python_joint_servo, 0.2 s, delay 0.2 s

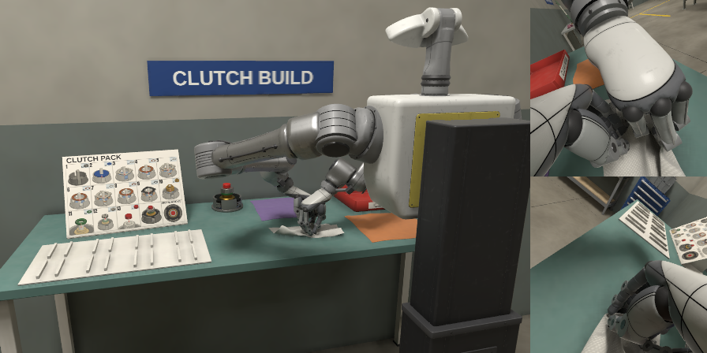R joints 90 20 -117 108 30 -18 60, 441 160 23, 0 -1 -100, 0 100 -1, 0, tips 18 44 133, 25 60 135, 6 59 135, -11 46 60. L joints 51 58 -66 110 104 -57 -37, 505 161 25, -24 -1 -97, 0 100 -1, 0, tips 18 -44 133, 26 -61 134, 7 -60 134, -11 -47 60. Torso joints 810. Base. Camera -825 635 564, 94 -23 -25, -24 -97 0
right.servo_j([1.575, 0.351, -2.046, 1.883, 0.525, -0.313, 1.040])
right.gripper.move(0.000)
right.move_thumb(0.018, 0.044, 0.133)
right.move_index(0.025, 0.060, 0.135)
right.move_middle(0.006, 0.059, 0.135)
right.move_ring(-0.011, 0.046, 0.060)
left.servo_j([0.891, 1.005, -1.144, 1.912, 1.807, -0.989, -0.642])
left.gripper.move(0.000)
left.move_thumb(0.018, -0.044, 0.133)
left.move_index(0.026, -0.061, 0.134)
left.move_middle(0.007, -0.060, 0.134)
left.move_ring(-0.011, -0.047, 0.060)
torso.move(0.810)
base.move(0.000, 0.000, 0.000)

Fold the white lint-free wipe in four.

right.move_thumb(0.018, 0.050, 0.131)
right.move_index(0.024, 0.057, 0.134)
right.move_middle(0.007, 0.056, 0.133)
right.move_ring(-0.011, 0.046, 0.061)
left.servo_j([0.900, 0.982, -1.137, 1.857, 1.894, -1.058, -0.650])
left.move_thumb(0.018, -0.050, 0.131)
left.move_index(0.025, -0.059, 0.133)
left.move_middle(0.007, -0.056, 0.133)
